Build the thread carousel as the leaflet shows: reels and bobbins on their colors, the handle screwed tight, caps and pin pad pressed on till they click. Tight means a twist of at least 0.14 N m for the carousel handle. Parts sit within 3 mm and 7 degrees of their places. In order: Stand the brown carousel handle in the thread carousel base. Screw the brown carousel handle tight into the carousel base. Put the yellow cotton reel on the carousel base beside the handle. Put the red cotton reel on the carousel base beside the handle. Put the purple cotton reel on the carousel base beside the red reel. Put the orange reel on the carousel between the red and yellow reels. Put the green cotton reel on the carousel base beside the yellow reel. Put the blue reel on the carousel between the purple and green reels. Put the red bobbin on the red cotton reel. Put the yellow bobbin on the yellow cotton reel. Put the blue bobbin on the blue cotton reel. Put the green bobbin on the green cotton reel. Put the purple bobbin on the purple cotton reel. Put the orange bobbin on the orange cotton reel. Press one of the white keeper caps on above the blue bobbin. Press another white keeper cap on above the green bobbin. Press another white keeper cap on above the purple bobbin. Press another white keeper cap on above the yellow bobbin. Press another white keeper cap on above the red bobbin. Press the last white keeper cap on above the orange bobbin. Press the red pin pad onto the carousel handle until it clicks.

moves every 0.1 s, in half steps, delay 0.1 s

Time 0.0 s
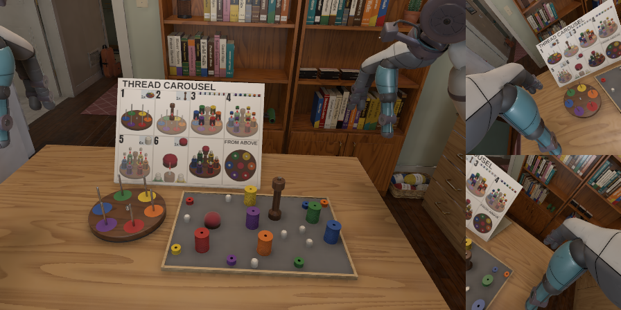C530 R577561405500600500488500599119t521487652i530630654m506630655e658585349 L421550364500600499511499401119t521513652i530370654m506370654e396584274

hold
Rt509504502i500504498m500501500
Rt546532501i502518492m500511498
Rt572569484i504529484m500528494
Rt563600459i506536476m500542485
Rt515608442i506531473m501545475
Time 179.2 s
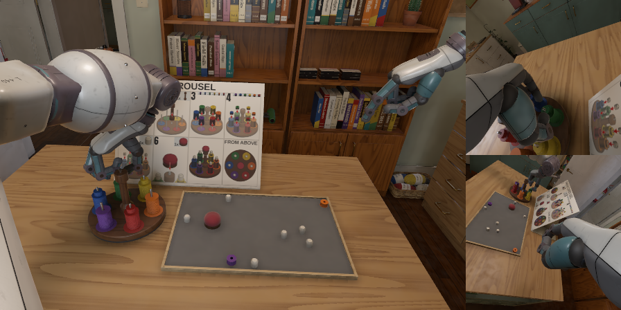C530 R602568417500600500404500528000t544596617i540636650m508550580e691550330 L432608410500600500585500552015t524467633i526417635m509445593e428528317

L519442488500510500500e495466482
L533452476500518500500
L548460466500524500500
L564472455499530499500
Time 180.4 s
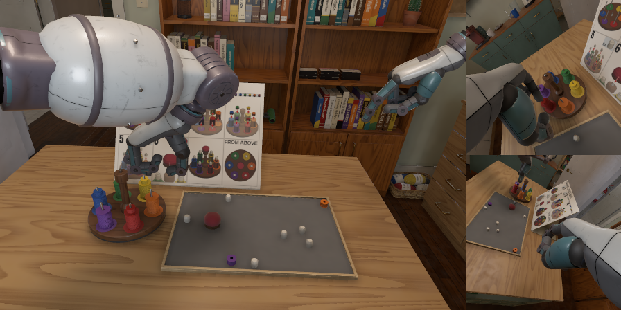C530 R602568417500600500404500528000t544596617i540636650m508550580e691550330 L467595387503600499600497497015t524467633i526417635m509445593e419517303

L580520446500538497500e496496493
L579526448498538496500
L579530448498538496500
L577538447498538496500e505508510
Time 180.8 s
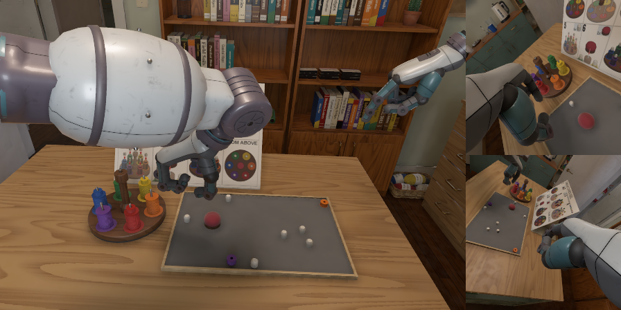C530 R602568417500600500404500528000t544596617i540636650m508550580e691550330 L485599375504600498594496466015t524467633i526417635m509445593e419516302

L576544448498538496500e509508514
L569554455498534496500e509514520
L557562463498528496500e511522524
L536562476500518497500
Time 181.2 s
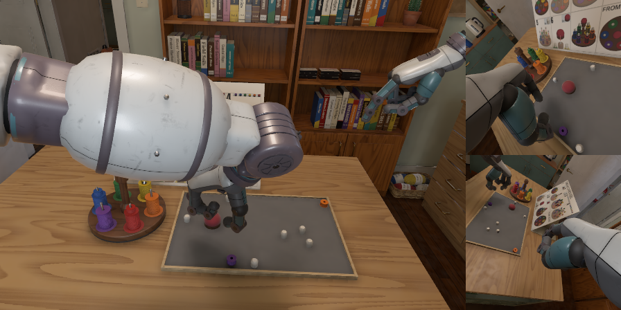C530 R602568417500600500404500528000t544596617i540636650m508550580e691550330 L500609365505600497582494443015t524467633i526417635m509445593e421519306

L521558487500510497500
L510546495
L504532498
L500516500
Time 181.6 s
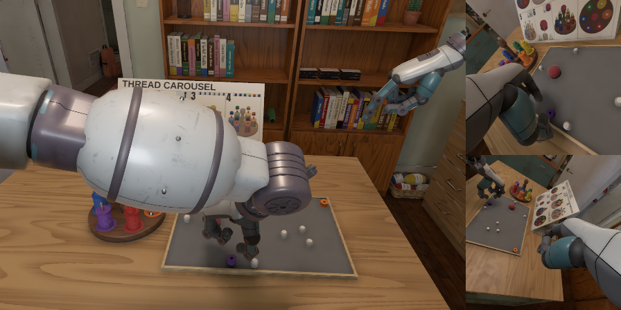C530 R602568417500600500404500528000t544596617i540636650m508550580e691550330 L505620362505600496578493438015t524467633i526417635m509445593e422524310

L499506499500500500500
hold
hold
L499510501
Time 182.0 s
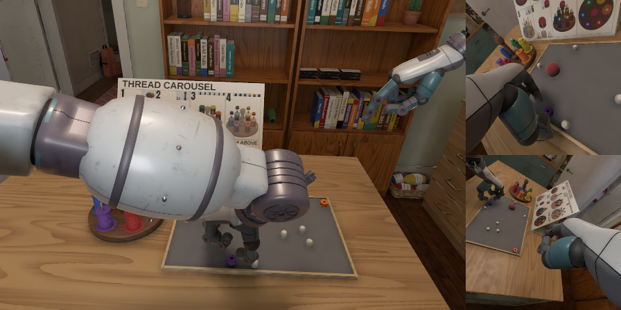C530 R602568417500600500404500528000t544596617i540636650m508550580e691550330 L504621362506600496578493438015t524467633i526417635m509445593e422525310

L499520501e507504507
L499528501
L500528503
L500526500
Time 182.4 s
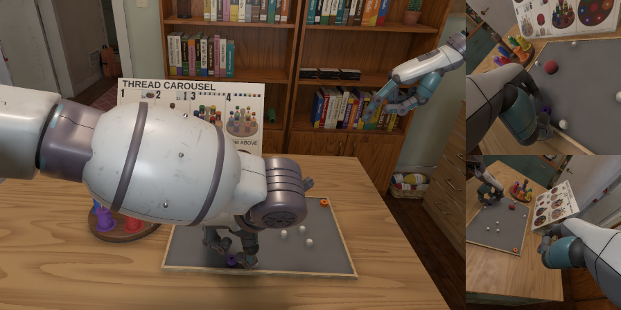C530 R602568417500600500404500528000t544596617i540636650m508550580e691550330 L504626362505600496578493438015t524467633i526417635m509445593e423527311

L500520500t499499500i500502500
L500514500t500496500i501505500
L500510500t500492500i501508500
Lt500490500i501507500
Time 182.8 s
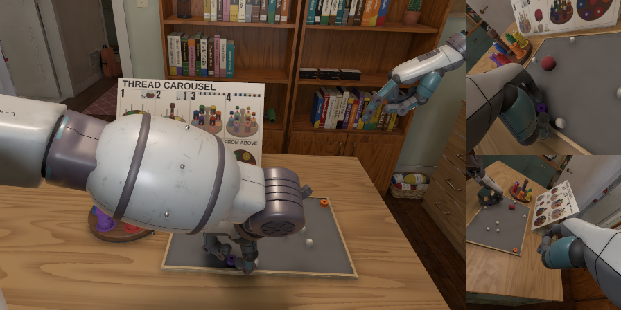C530 R602568417500600500404500528000t544596617i540636650m508550580e691550330 L504629362505600496578493438009t524463633i526422635m509445593e423529312

Lt500491500
Lt500504500i500501500
Lt500503498i500503498m500500498
Lt501501497i501505497m500501496
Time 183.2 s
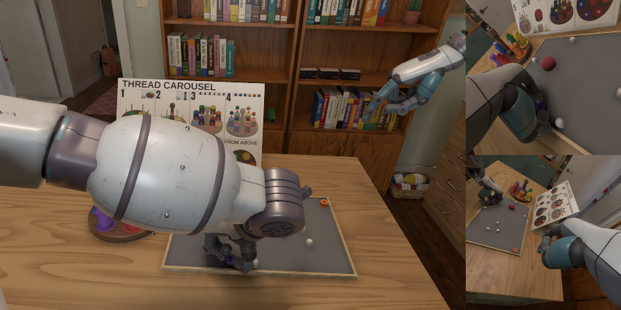C530 R602568417500600500404500528000t544596617i540636650m508550580e691550330 L504629362505600496578493438008t524463633i526424635m509445592e423529312

Lt501497498
Lt501495499i501504499m500500496
Li500503500m500500496
Lt500498500i500502501m500500496
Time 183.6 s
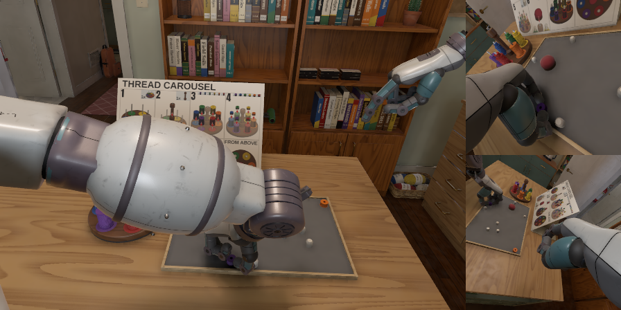C530 R602568417500600500404500528000t544596617i540636650m508550580e691550330 L504630362505600496578493438006t524462632i527426634m509446588e423529312

Lt500499500i500501500m500500496
hold
L499500499t500497499i500502499m500499498
L497488500t500498500
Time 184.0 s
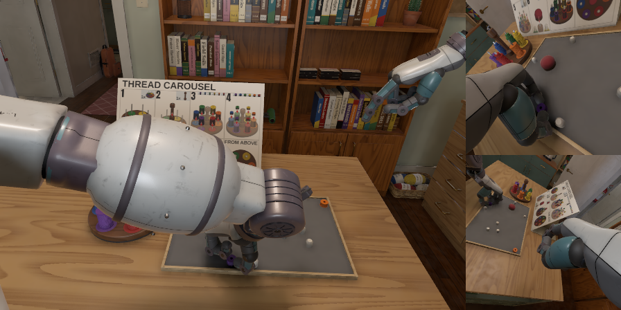C530 R602568417500600500404500528000t544596617i540636650m508550580e691550330 L504629362505600496578493438006t524462633i527425635m509445583e423529312

L496474502
L483460506500498500500m500500501e488476478
L466454510t500497499e466496463
L441450516500496500500e446518447
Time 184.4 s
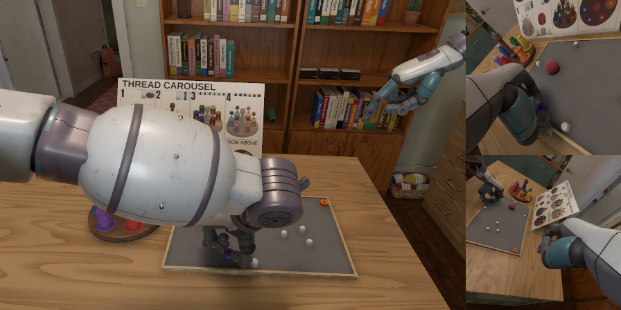C530 R602568417500600500404500528000t544596617i540636650m508550580e691550330 L502624363505600496578493438007t524463633i527426635m509445583e422526310

L420454521500494500500t501496499i501503500e440516435
L406456527500494500500m500500499e445502430
L402458529500492500500t501497499e451498429
L402460529500492500500i500503499e451518432
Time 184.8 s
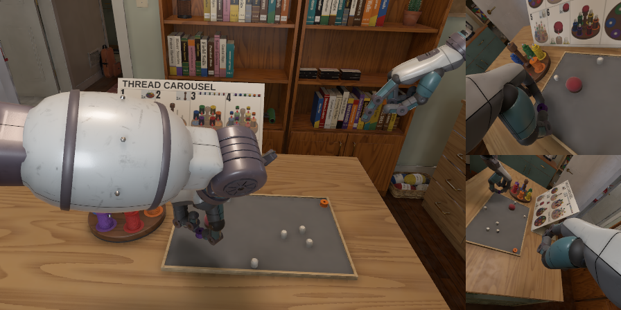C530 R602568417500600500404500528000t544596617i540636650m508550580e691550330 L483613368506600496581493442006t524462633i527425636m509445583e408528294

L401462530500492500500e456532439
L396468529499494501500m500500501
L395470530500494503500
L398472530501492501500
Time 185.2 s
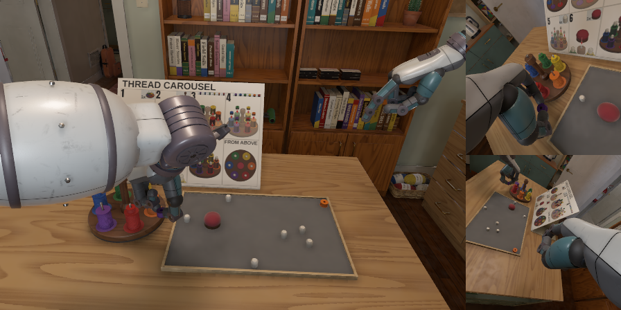C530 R602568417500600500404500528000t544596617i540636650m508550580e691550330 L465607373506600495583492445006t524462633i527426636m509445583e401533284

L399474529501492501500e477510457
L403480527501492501500t501496498i501504498m500500499e482510464
L409486527501494501500m500500497e482524469
L421496522501494501500t501495498i501505497e485530478
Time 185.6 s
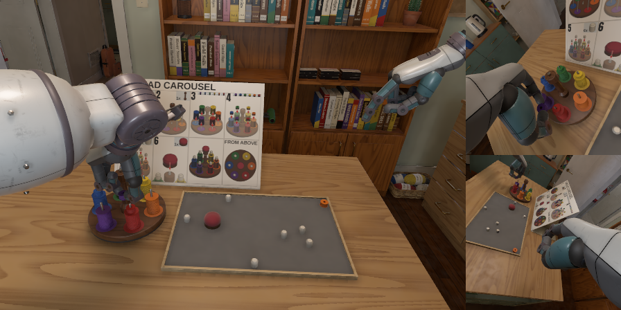C530 R602568417500600500404500528000t544596617i540636650m508550580e691550330 L442602380507600496586492450006t525462633i527426636m509445583e395537274

L436504519m500499497e491522486
L458514513501496501500m500499498e496512493
L473522508e496508493
L489526503t500496499m500500499
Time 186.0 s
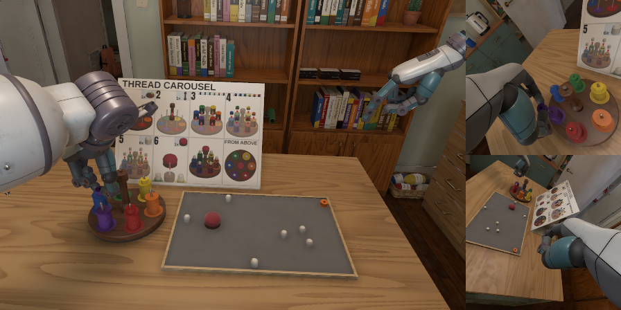C530 R602568417500600500404500528000t544596617i540636650m508550580e691550330 L432604383506600497588493452006t525462633i527426635m509444579e394540272

L496526502
L500518500i500504498
hold
hold
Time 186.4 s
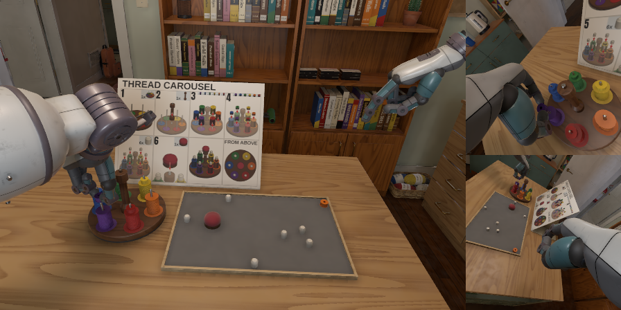C530 R602568417500600500404500528000t544596617i540636650m508550580e691550330 L431608383506600497588493452006t524462633i527426635m509444579e394541272

hold
L500504500
L500508500
L500512500
L500512500
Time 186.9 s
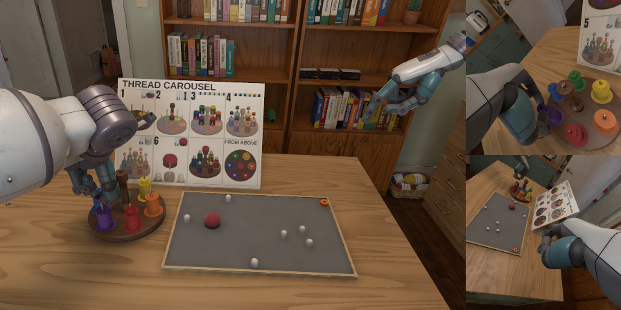C530 R602568417500600500404500528000t544596617i540636650m508550580e691550330 L431608383506600497588493452006t524462633i527426635m509444579e394542272

L500512500
L500512500
hold
hold
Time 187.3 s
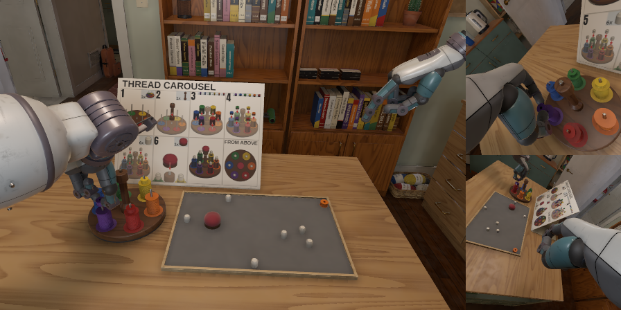C530 R602568417500600500404500528000t544596617i540636650m508550580e691550330 L431611383506600497588493452006t524462633i527426635m509444579e394543272

hold
L500508500
L500514500
L500518500
L500516500
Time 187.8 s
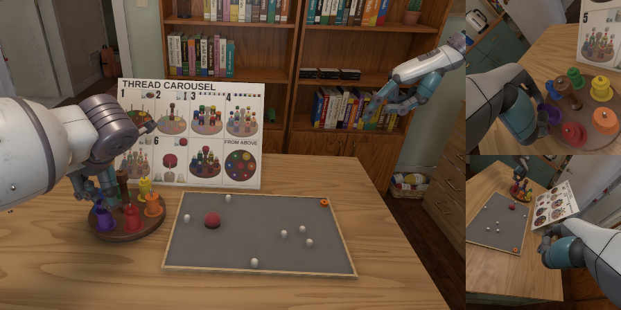C530 R602568417500600500404500528000t544596617i540636650m508550580e691550330 L431613383506600497588493452006t524462633i527426635m509444579e394543272

L500514500
L500508500t501497499i501503499
Lt500499500i500501500
Lt500501500i500499500
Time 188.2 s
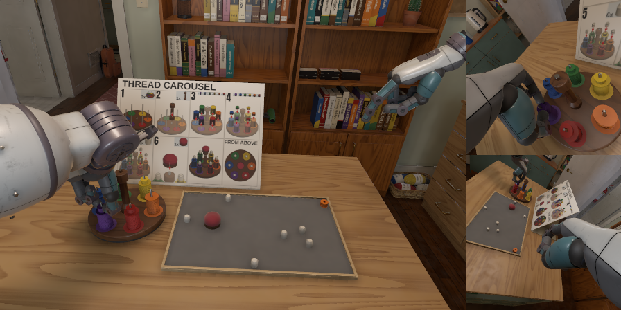C530 R602568417500600500404500528000t544596617i540636650m508550580e691550330 L431615383506600497588493452006t524462633i527426635m509444579e394544273

hold
Lt500501500
Lt500501500i500499500
Lt500503500i499497500
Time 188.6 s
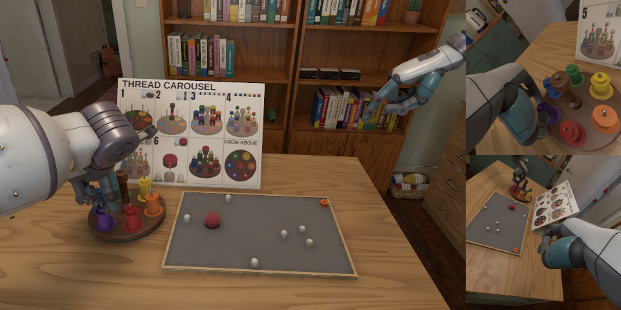C530 R602568417500600500404500528000t544596617i540636650m508550580e691550330 L431615383506600497588493452008t524463633i527425635m509444579e394544273

Lt500507500i499492500m500501504
Lt500505500m500500507
Lt500501500m500500507
Lt500498500i500499500m500500508
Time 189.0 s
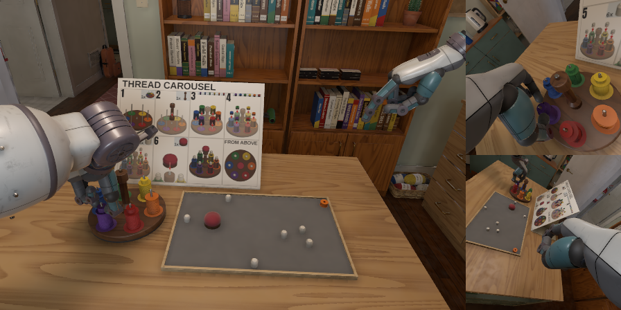C530 R602568417500600500404500528000t544596617i540636650m508550580e691550330 L431615383506600497588493452018t524469633i526417635m509445584e394544273

Lm500501506
Lm500501505
Lm500500503
hold
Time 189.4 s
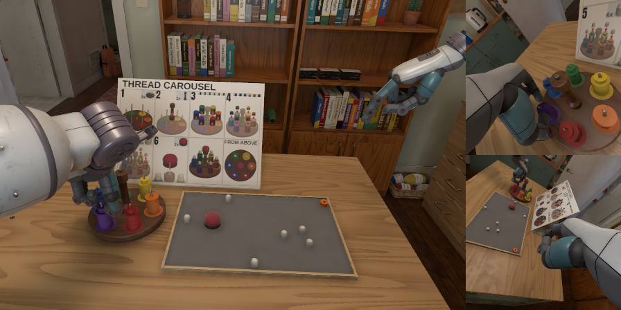C530 R602568417500600500404500528000t544596617i540636650m508550580e691550330 L431615383506600497588493452015t524467633i526417635m509446592e394544273

L500498500
L500484500
L500468500e503484500
L500450500e503476497
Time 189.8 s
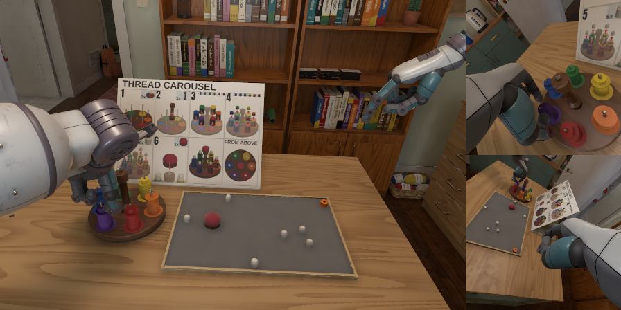C530 R602568417500600500404500528000t544596617i540636650m508550580e691550330 L431612383506600497588493452015t524467633i526417635m509445592e394543272

L503440500
L511440502500502500500
L523448505500506500500
L544458511500510500500
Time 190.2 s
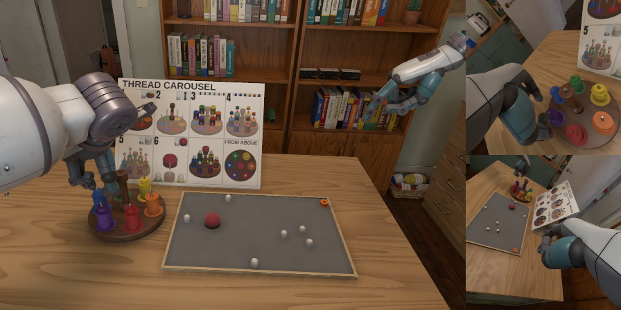C530 R602568417500600500404500528000t544596617i540636650m508550580e691550330 L433601384506600497587493451015t524467633i526417635m509445593e394539272

L566464515501514501500e518478533
L588476520503518503500e524476544
L603484522503522503500e529476551
L610496523503524503500e533482558
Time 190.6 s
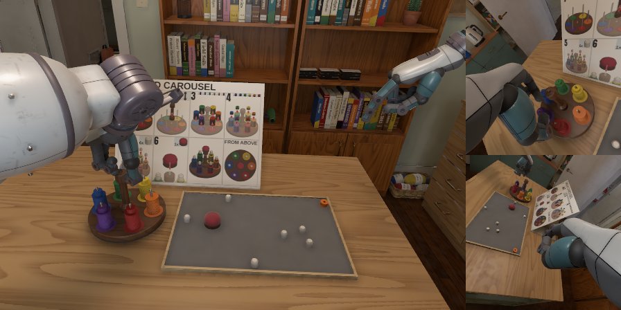C530 R602568417500600500404500528000t544596617i540636650m508550580e691550330 L447595387504600498582495442015t524467633i526417635m509445593e397536278

L611498525504524501500e534480557
L611506525504522501500e537484560
L613508523504522501500e540490562
L611512522504524501500e542492561
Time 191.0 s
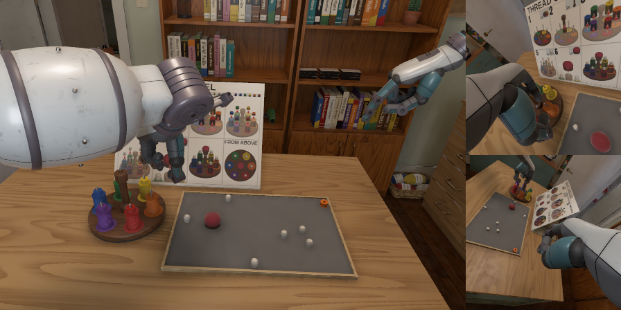C530 R602568417500600500404500528000t544596617i540636650m508550580e691550330 L473596392502600500570499428015t524467633i526417635m509445593e407531293

L610514523504524501500e544492561
L608516525504524501500e549494562
L610518523504522501500e553496563
L610518523504522501500e554500562
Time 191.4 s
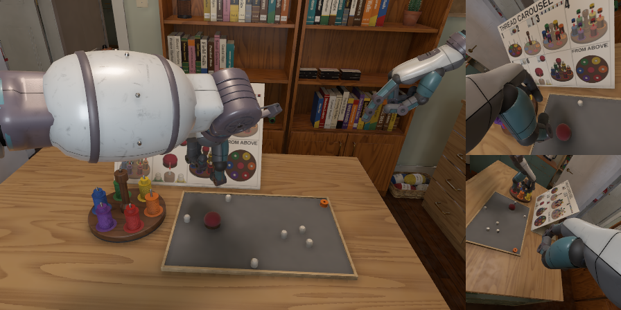C530 R602568417500600500404500528000t544596617i540636650m508550580e691550330 L495599397500600503557502418015t524467633i526417635m509445593e417530306

L610518523504524501500e560500562
L610520523504524501500e560502559
L610520523507524501500e560506556
L608522525507522501500e565506556
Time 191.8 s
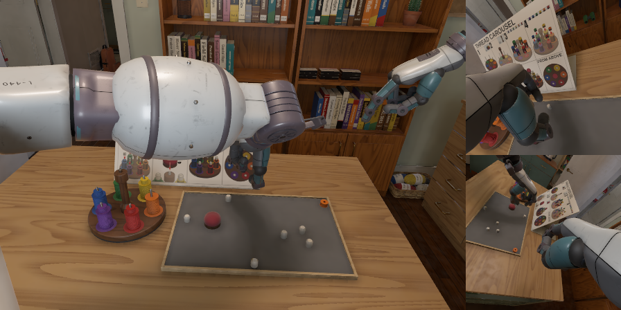C530 R602568417500600500404500528000t544596617i540636650m508550580e691550330 L518603402499600506542505409015t524467633i526417635m509445593e430530319

L607524523504522501500e567510554
L607524523504522501500e570508552
L607524523504524501500e568510547
L605530522504524501500e569516546
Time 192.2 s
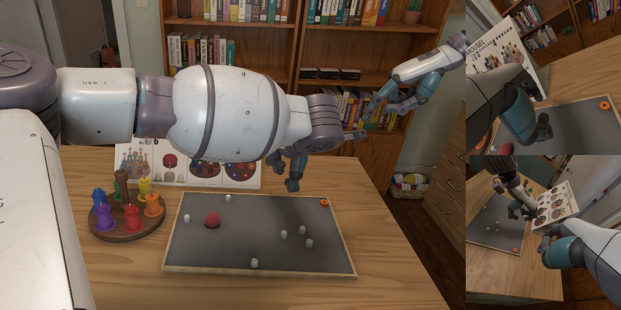C530 R602568417500600500404500528000t544596617i540636650m508550580e691550330 L540607408498600508527509404015t524467633i526417635m509445593e445531330

L601532521504522501500e569520543
L590532521506518500500e562520536
L576534516506516500500
L554534512503512500500
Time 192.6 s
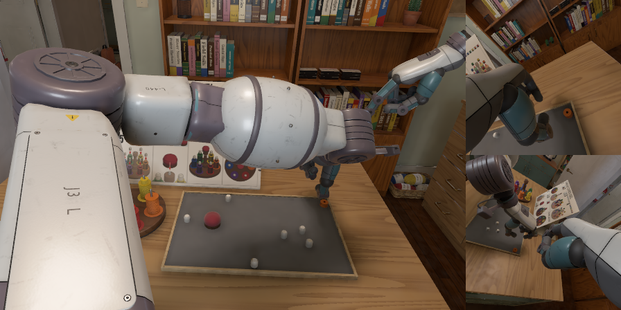C530 R602568417500600500404500528000t544596617i540636650m508550580e691550330 L559614412498599511513511402015t524467633i526417635m509445593e458535338

L536532509503508500500
L517530505
L507526501501502499500
L500514500
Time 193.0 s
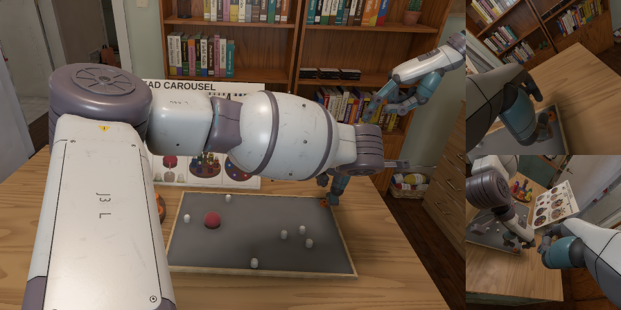C530 R602568417500600500404500528000t544596617i540636650m508550580e691550330 L564620413499599512510512401015t524467633i526417635m509445593e462540340

Le499496499
L500500500
hold
hold
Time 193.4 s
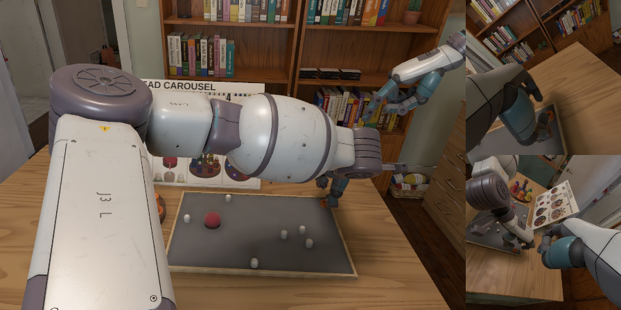C530 R602568417500600500404500528000t544596617i540636650m508550580e691550330 L564621413499599512509512401015t524467633i526417635m509445593e462539340

hold
L499510501
L497520500
L497528500
L499528501
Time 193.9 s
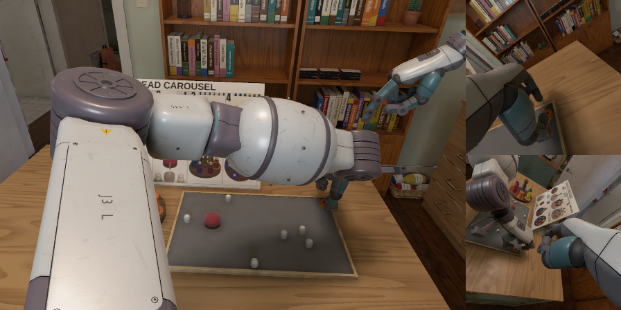C530 R602568417500600500404500528000t544596617i540636650m508550580e691550330 L564624413499599512510512401015t524467633i526417635m509445593e462542341

L500526500
L500522500t500499500i500502500
L500516500t500495500i501505500
L500510500t500492500i501508500
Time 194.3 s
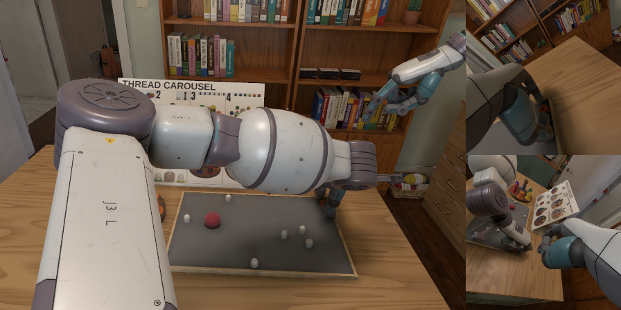C530 R602568417500600500404500528000t544596617i540636650m508550580e691550330 L564628413499599512509512401015t524467633i526417635m509445593e462544341

Lt500489500i501507500
Lt500499500i500505500
Lt500505499i500501499
Lt501504499i501503498m500501498
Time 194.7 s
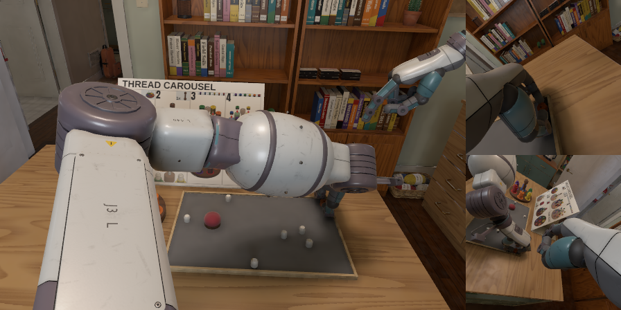C530 R602568417500600500404500528000t544596617i540636650m508550580e691550330 L564629413499599512509512401005t524460634i526424636m509445593e462545341

Lt501499498i501504497m500501496
hold
Lt500495499i500504499m500500496
Li500504499m500500496
